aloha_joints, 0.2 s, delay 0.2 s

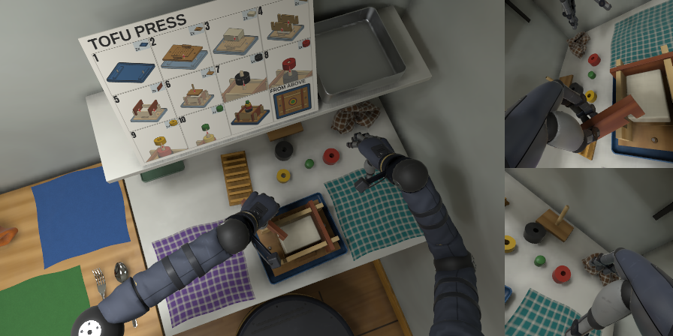R joints 31 38 -9 112 36 -96 21, 551 -310 175, 0 0 -100, 100 0 0, 96, tips 15 -12 123, 21 106 124, 4 106 125, -13 107 122, -28 104 102. L joints 88 32 -93 109 73 -52 24, 494 -12 171, 1 0 -100, -53 85 0, 7, tips 14 -34 124, 24 -56 126, 6 -57 125, -10 -43 56, -22 -42 51. Torso joints 694. Base. Camera 341 84 1180, 28 -11 -96, -33 -94 1
[1.536, 0.552, -1.619, 1.895, 1.266, -0.916, 0.420, 0.08, 0.014, -0.034, 0.124, 0.024, -0.056, 0.126, 0.006, -0.057, 0.125, -0.010, -0.043, 0.056, -0.022, -0.042, 0.051, 0.540, 0.657, -0.164, 1.960, 0.626, -1.682, 0.362, 1.00, 0.015, -0.012, 0.123, 0.021, 0.106, 0.124, 0.004, 0.106, 0.125, -0.013, 0.107, 0.122, -0.028, 0.104, 0.102, 0.694, 0.000, 0.000, 0.000]

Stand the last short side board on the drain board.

[1.535, 0.553, -1.604, 1.920, 1.434, -0.892, 0.151, 0.00, 0.016, -0.047, 0.120, 0.023, -0.049, 0.123, 0.006, -0.051, 0.123, -0.011, -0.042, 0.056, -0.022, -0.042, 0.051, 0.541, 0.657, -0.164, 1.960, 0.626, -1.683, 0.362, 1.00, 0.015, -0.012, 0.123, 0.021, 0.106, 0.124, 0.004, 0.106, 0.125, -0.013, 0.107, 0.122, -0.028, 0.104, 0.102, 0.694, 0.000, 0.000, 0.000]
